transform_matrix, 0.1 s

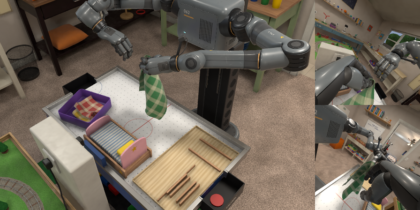R 493 -114 370, -14 19 -97, -17 96 21, 31, tips 17 23 124, 26 71 125, 6 71 124, -15 70 121. L 480 2 382, -20 -91 -36, -97 22 -1, 0, tips 15 -40 124, 24 -53 126, 6 -51 124, -13 -48 121. Base. Camera 1137 750 1070, -50 -52 -69, -70 72 -4
right matrix: -0.976 -0.167 -0.141 0.493 -0.192 0.964 0.186 -0.114 0.105 0.208 -0.972 0.370; gripper: 0.031; thumb: 0.017 0.023 0.124; index: 0.026 0.071 0.125; middle: 0.006 0.071 0.124; ring: -0.015 0.070 0.121
left matrix: -0.095 -0.974 -0.204 0.480 -0.352 0.225 -0.909 0.002 0.931 -0.014 -0.364 0.382; gripper: 0.000; thumb: 0.015 -0.040 0.124; index: 0.024 -0.053 0.126; middle: 0.006 -0.051 0.124; ring: -0.013 -0.048 0.121
base: 0.000 0.000 0.000

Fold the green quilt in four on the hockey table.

right thumb: 0.017 0.022 0.124; index: 0.025 0.071 0.125
left matrix: -0.094 -0.974 -0.206 0.479 -0.355 0.226 -0.907 0.003 0.930 -0.012 -0.367 0.381; thumb: 0.020 -0.068 0.112; index: 0.023 -0.034 0.118; middle: 0.006 -0.044 0.121; ring: -0.012 -0.049 0.121
